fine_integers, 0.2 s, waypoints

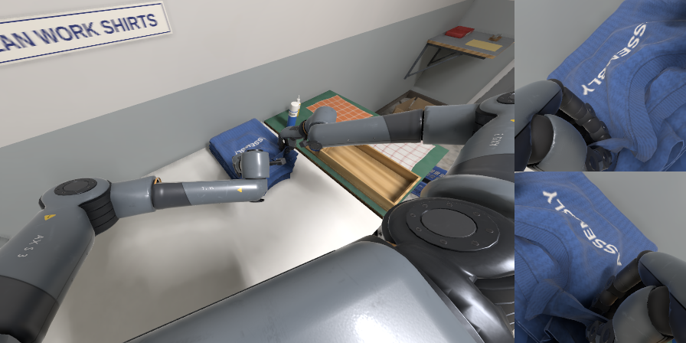R 565 -318 93, 0 0 -100, 89 45 0, 1, tips 17 41 122, 24 58 125, 6 59 125, -13 53 121. L 507 -125 90, 5 1 -100, -99 -10 -5, 0, tips 16 -44 121, 25 -58 124, 6 -58 124, -13 -53 121. Base. Head -20 53. Camera 120 -26 624, 57 -21 -80, -34 -94 0
56501,-31847,9325,16432,26734,52,139,1739,4058,12202,2447,5801,12503,560,5893,12483,-1307,5266,12118,50724,-12488,9041,-22987,20818,-523,0,1637,-4410,12101,2450,-5813,12433,560,-5818,12424,-1308,-5286,12124,0,0,0,-3516,9206

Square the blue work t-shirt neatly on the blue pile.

54564,-31643,9311,16571,26649,54,0,2146,6986,10674,2247,3681,11561,560,4792,11960,-1321,5135,12059,49277,-13765,9019,-23083,20707,-512,0,2106,-7124,10623,2251,-3815,11533,560,-4863,12016,-1319,-5302,12120,-28,0,-10,-3501,9220
